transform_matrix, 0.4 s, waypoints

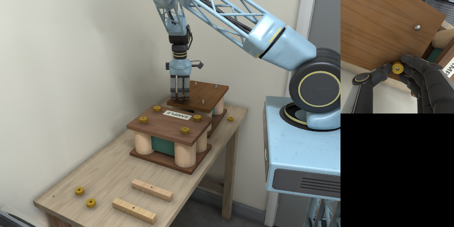R 522 -476 176, -1 0 -100, -15 99 0, 26, tips 0 -24 176, 30 18 176, 0 25 179, -30 18 176. Base. Camera 245 782 754, 23 -86 -47, -97 -24 -3
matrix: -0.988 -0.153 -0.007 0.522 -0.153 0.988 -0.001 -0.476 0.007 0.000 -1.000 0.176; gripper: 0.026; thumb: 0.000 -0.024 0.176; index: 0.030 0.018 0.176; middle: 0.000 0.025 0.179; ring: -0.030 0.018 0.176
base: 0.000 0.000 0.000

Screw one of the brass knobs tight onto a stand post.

matrix: -0.977 -0.215 -0.007 0.520 -0.215 0.977 0.000 -0.476 0.006 0.001 -1.000 0.177; gripper: 0.028; thumb: 0.000 -0.025 0.176; index: 0.030 0.019 0.176; middle: 0.000 0.026 0.179; ring: -0.030 0.019 0.176
